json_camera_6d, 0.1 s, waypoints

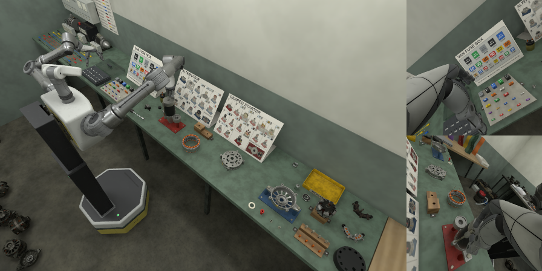R -211 -274 1587, -2 65 76, 4 76 -65, 8, tips 17 33 122, 18 69 123, 7 47 80, -11 43 71. L -817 -556 1722, -1 65 76, -68 55 -49, 104, tips 9 10 133, 25 -112 135, 6 -113 135, -11 -113 131. Base. Camera 1254, 2 -65 -76
{"right": {"position": [-0.211, -0.274, 1.587], "rotation": [0.999, -0.017, 0.047, 0.043, 0.759, -0.650], "gripper": 0.008, "thumb": [0.017, 0.033, 0.122], "index": [0.018, 0.069, 0.123], "middle": [0.007, 0.047, 0.080], "ring": [-0.011, 0.043, 0.071]}, "left": {"position": [-0.817, -0.556, 1.722], "rotation": [0.737, 0.518, -0.435, -0.676, 0.552, -0.488], "gripper": 0.104, "thumb": [0.009, 0.010, 0.133], "index": [0.025, -0.112, 0.135], "middle": [0.006, -0.113, 0.135], "ring": [-0.011, -0.113, 0.131]}, "base": [0.000, 0.000, 0.000]}

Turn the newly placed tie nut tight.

{"right": {"position": [-0.210, -0.274, 1.585], "rotation": [0.763, -0.479, 0.434, 0.646, 0.584, -0.492], "gripper": 0.008, "thumb": [0.017, 0.034, 0.122], "index": [0.018, 0.069, 0.123], "middle": [0.007, 0.047, 0.079], "ring": [-0.011, 0.043, 0.071]}, "left": {"position": [-0.817, -0.556, 1.722], "rotation": [0.736, 0.518, -0.435, -0.676, 0.549, -0.491], "gripper": 0.104, "thumb": [0.009, 0.010, 0.133], "index": [0.025, -0.112, 0.135], "middle": [0.006, -0.113, 0.135], "ring": [-0.011, -0.113, 0.131]}, "base": [0.000, 0.000, 0.000]}
